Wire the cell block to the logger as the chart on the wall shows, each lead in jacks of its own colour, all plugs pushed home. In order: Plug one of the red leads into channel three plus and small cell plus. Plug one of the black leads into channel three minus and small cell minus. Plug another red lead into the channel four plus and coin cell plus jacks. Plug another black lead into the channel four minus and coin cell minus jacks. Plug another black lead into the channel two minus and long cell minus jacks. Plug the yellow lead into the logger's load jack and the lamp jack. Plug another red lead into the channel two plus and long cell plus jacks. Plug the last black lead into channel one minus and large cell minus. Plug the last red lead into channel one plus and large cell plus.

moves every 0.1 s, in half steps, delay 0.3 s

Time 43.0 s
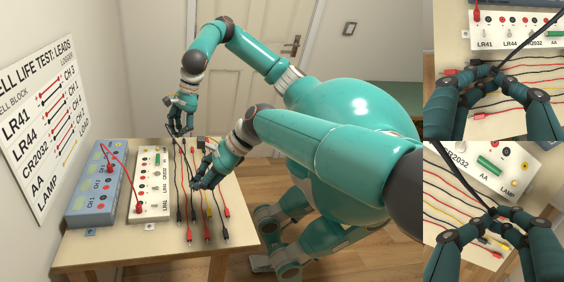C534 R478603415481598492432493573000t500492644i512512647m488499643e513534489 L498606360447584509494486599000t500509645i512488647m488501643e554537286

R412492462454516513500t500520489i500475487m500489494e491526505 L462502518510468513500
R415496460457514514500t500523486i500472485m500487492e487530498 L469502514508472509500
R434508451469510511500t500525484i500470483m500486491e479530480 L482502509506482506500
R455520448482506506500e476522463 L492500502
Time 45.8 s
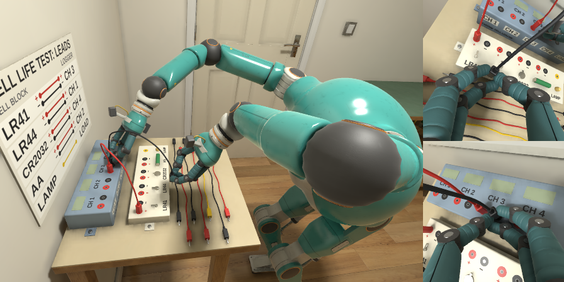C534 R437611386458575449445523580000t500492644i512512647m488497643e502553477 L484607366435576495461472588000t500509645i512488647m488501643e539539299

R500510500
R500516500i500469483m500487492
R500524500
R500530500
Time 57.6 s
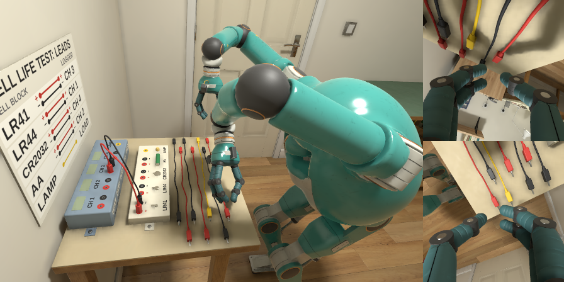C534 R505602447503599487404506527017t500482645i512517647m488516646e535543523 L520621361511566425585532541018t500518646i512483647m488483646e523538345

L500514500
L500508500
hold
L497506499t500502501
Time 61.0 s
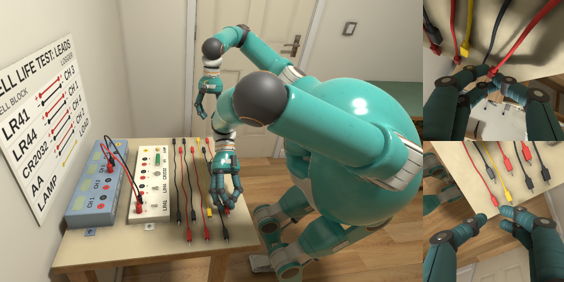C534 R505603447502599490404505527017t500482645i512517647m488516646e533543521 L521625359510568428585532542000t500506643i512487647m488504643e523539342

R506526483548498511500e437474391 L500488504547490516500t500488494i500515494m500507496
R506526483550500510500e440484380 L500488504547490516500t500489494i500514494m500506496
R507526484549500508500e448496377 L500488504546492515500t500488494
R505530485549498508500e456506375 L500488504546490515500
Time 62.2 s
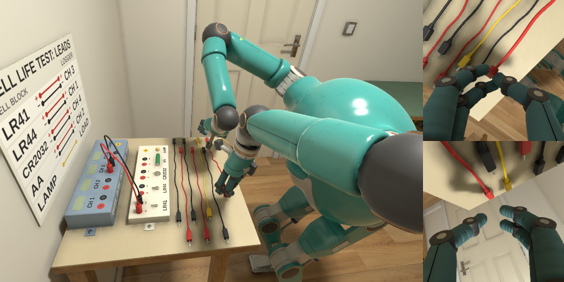C534 R508617440486566574406468511018t500482645i512517647m488516646e505537457 L520617364488599511568500574000t500507644i512487647m488502644e550536289

hold
hold
R498518508
R494534517500504500500
R493542520
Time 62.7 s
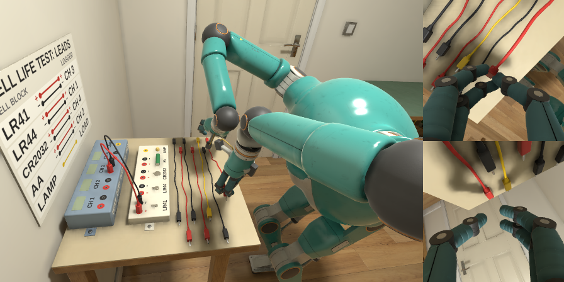C534 R508617440486566574406468511018t500482645i512517647m488516646e505537458 L520617365487598514568498574000t500507644i512487647m488502644e551537289

R494542517500504500500
R497534511
R499522503
R500512500
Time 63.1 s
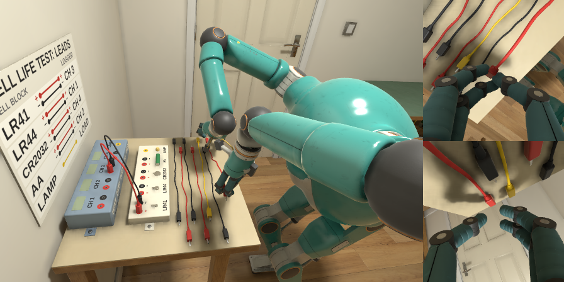C534 R507623443488566575406468513017t500482645i512517647m488516646e504541459 L520617365487598514568498574000t500507644i512487647m488502644e551537289

hold
R497508499t500497501
Rt500496502
hold
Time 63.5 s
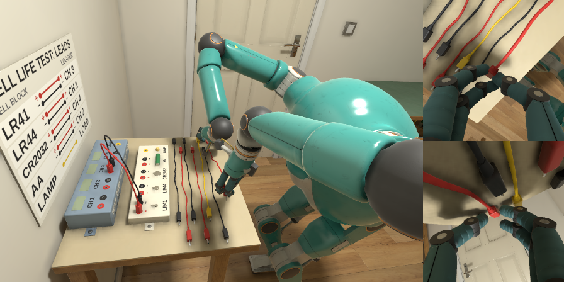C534 R507628445489565575406468514015t500484644i512517647m488516646e502544459 L520617365487598514568498574000t500507644i512487647m488502644e551537289

Rt500495502
Rt500500502i500496500m500497501
Rt500502501i500495500m500496500
Rt500503501i500495500m500495500
R496506500t500503501i500494500m500495500
Rt500497501i500499500m500495500
Rm500495500
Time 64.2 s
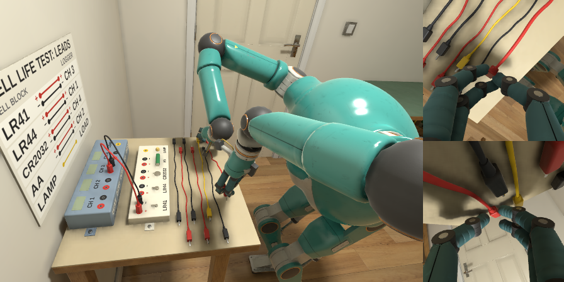C534 R507628445489565575406468514011t500487645i512514647m488514647e502545459 L521617365487598514568498574000t500507644i512487647m488502644e551537289

Rm500495500
Rt500500501i500498500m500499500
Rt500511496i500490496m500492496
Rt500522488i500480491m500484490
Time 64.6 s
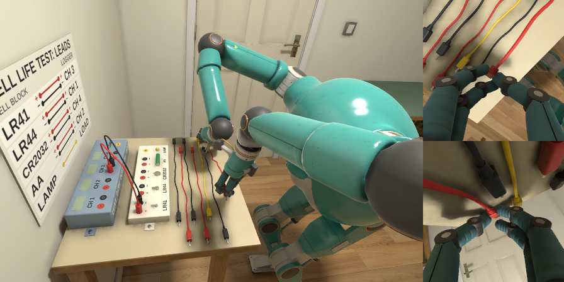C534 R507628445488565575406468514006t500488645i512512647m488509647e502544459 L520617365487598514568498574000t500507644i512487647m488502644e551537289

Rt500529482i500473486m500479487
Rt500525484m500484491
Ri500472485
hold
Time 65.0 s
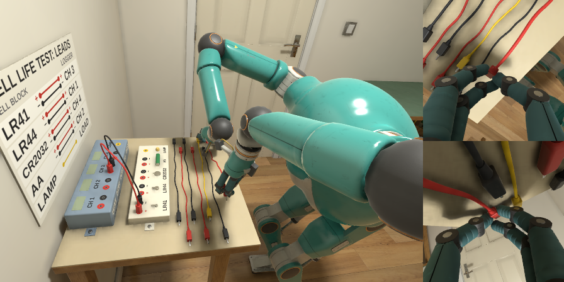C534 R507628445488565575407467514000t500492643i512512647m488501643e502544459 L520617365487598514568498574000t500507644i512487647m488502644e551537289

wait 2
R500502500
R499492498
R496478498497500499500 L497500499501498502500
R489464493489504502500t500521487i500473486m500489493 L491494501503492505500
R478458487479508503500t500516491i500477489m500493496e516462539 L484488505506486506500
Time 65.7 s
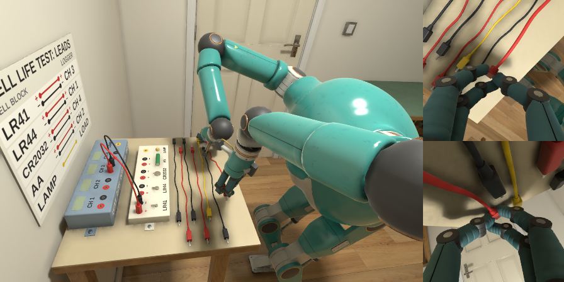C534 R507628445488565575407467514000t500493643i512512647m488497642e502544459 L520617365487598514568498574000t500507644i512487647m488502644e551537289

R464460482469512507500t500510495i500482492m500498499 L475484508510478508500
R453464479460516510500t500507497i500484493m500500501 L468480510513472511500
R450468479455516511500t500508497m500499500 L466480509513472511500
R450466479455516511500 L466478509512472512500
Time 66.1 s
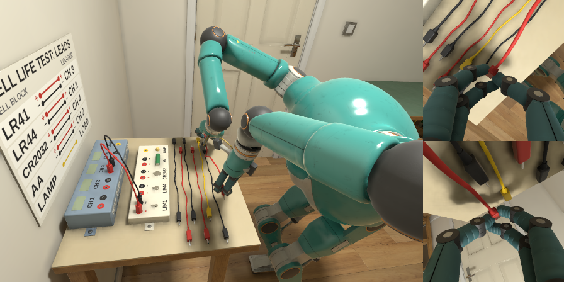C534 R504622443490571569407468519000t500493643i512512647m488497642e505539464 L518615365483597516563498577000t500507644i512487647m488502644e552536288

R450468479456518512500 L467478511513472513500e502488508
R452470478456518512500 L467480511513472513500
R451468476453516512500 L466480509512470512500
R451470476453516512500e524502556 L466482509512470512500
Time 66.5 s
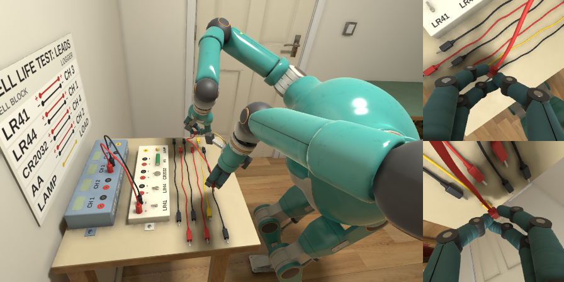C534 R494614437490589544414471541000t500491644i512512647m488499643e509535480 L511611367471594520545495589000t500507644i512487647m488502644e553536288

R449474477455518511500 L462490511512472512500
R447474473455518511500 L459498513514472512500
R437480468456516512500 L459502513514470512500
R426486462454516513500t500512495i500483493m500496498 L459502513512470512500
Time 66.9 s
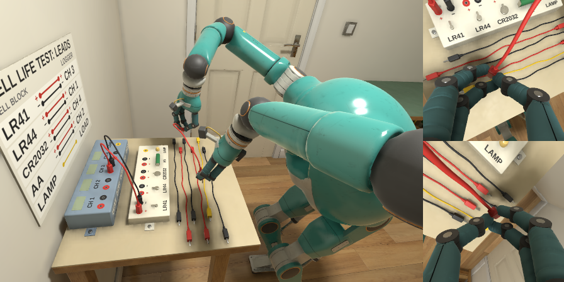C534 R482607431486598512423481560000t500491644i512512647m488499643e514535493 L503606369458589520525490596000t500507644i512487647m488502644e552534290

R423490460453518512500 L456504512512472512500
R422492458455518511500t500515493i500480491m500494497e494522506 L456504512512472512500e471506526
R420494455454518513500t500517491i500477489m500492495e491522501 L461504512512474512500
R423496453456516512500t500520489i500475487m500490494e485528495 L467502511511476510500
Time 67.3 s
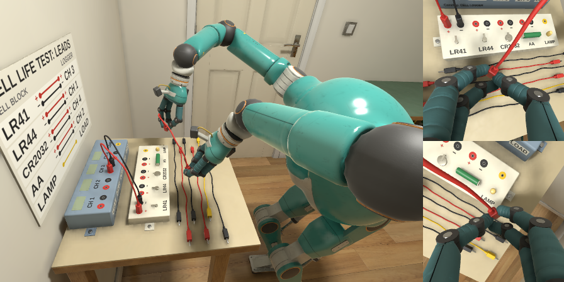C534 R468603423477595481433499574000t500492644i512512647m488499643e516539500 L493606372446582518504482598000t500507644i512487647m488502644e546536293

R436506447466512509500t500522487i500473486m500488493 L480502505506484506500
R453516444478508506500t500525484i500470484m500487492 L492500502
R473518455489504504500m500487492
R488514472i500469483m500487492 L500500500501500502500
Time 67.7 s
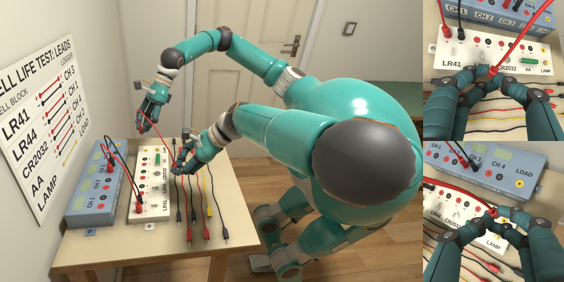C534 R450600413465582454442520579000t500492644i512512647m488498642e513545500 L484607375437576513487473595000t500507644i512487647m488502644e540537299

Rt500522487i500471485m500489494
R501504497t500517491i500475488m500493496 Lt500487493i500513495m500507497
Rt500511495i500479491m500497499
Rt500508497i500482492m500499500
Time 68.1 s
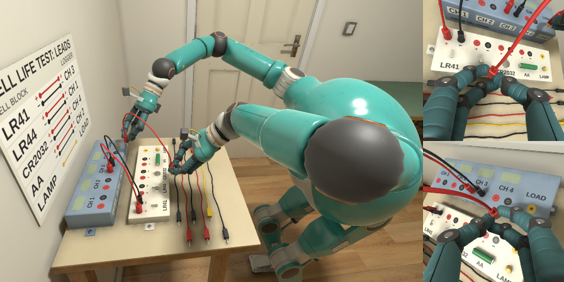C534 R443603403461576447445527579000t500493643i512512647m488496642e509549494 L483607375435575512485472595000t500507644i512487647m488502644e539538300

R499500498
R491502489
R480506479501500502500
R470510469
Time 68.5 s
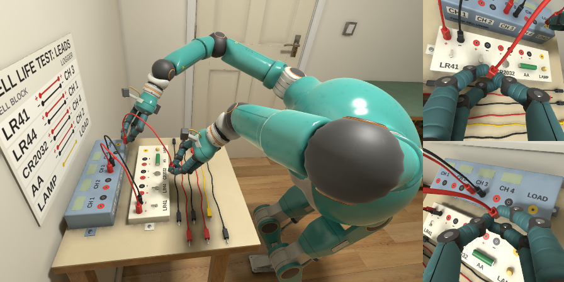C534 R443604403461576447445527579000t500492644i512512647m488497643e509549494 L483607375435575512485472595000t500507643i512486647m488502644e539538300

R468512466
R477514474501500502500
R489514486
R497516495
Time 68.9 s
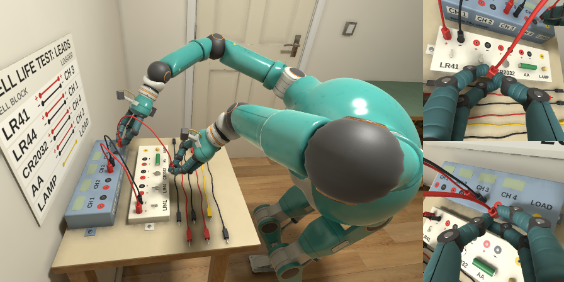C534 R440604400461576448445526579000t500491645i512512647m488498643e506550489 L483607375435575512485472595000t500507643i512486647m488502644e539538300

R497518499
R497518499
R500516500
R502512499t500512494i500481492m500497498
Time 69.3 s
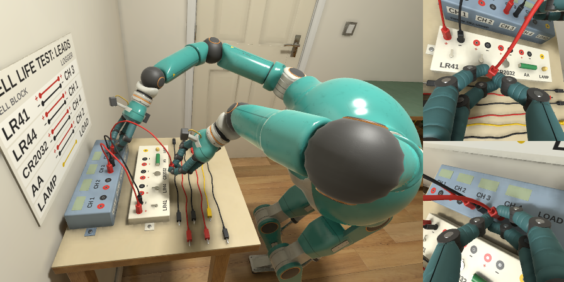C534 R436607395460576448444525579000t500491645i512512647m488498643e504553484 L483607375435575512485472595000t500507643i512486647m488502644e539538300

R500510500t500515492i500479490m500495496
R500510500t500518490i500477489m500492495
Rt500521488i500475487m500490494
Rt500523486i500472485m500489493
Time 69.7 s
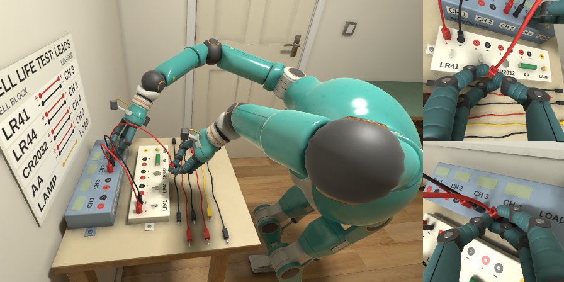C534 R435610395460575448444525579000t500491645i512512647m488498643e503554484 L483607375435575512485472595000t500507643i512486647m488502644e539538300

Rt500526484i500470483m500487492
R501510502t500525484
R501514502
R500520500t500525485
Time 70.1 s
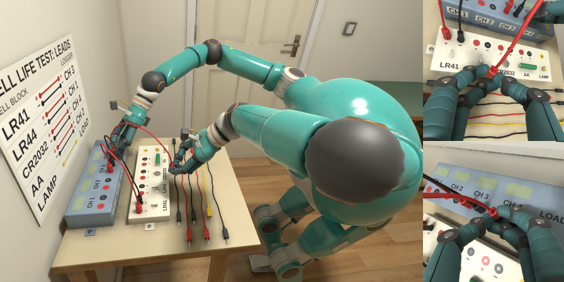C534 R435610395460575448444525579000t500492644i512512647m488496642e503554484 L483607375435575512485472595000t500507643i512486647m488502644e539538300

R500524500e497504495
R501530502e497506495
R503532501e497506495
R501534502t500527482i500472486
